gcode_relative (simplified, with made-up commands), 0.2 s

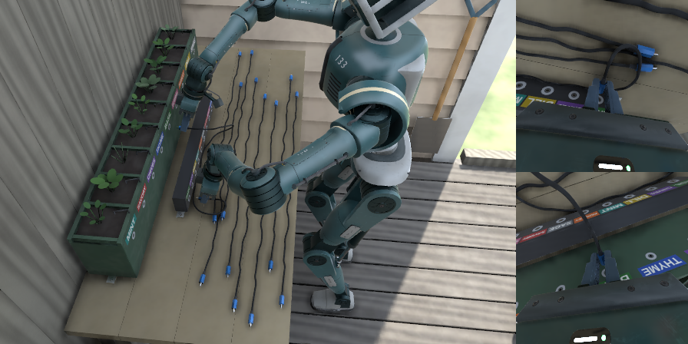R 583 12 952, 30 20 -93, -2 98 21, 11. L 488 216 853, 31 1 -95, -2 100 1, 12. Base. Camera 214 1028 1961, 8 -64 -76, -99 -12 -1

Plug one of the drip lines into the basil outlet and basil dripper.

T1 G91 G1 X0.0 Y0.0 Z0.0 A0.0 B0.0 C0.0 S0.3
T2 G91 G1 X0.0 Y0.0 Z0.0 A0.0 B0.0 C0.0 S0.3
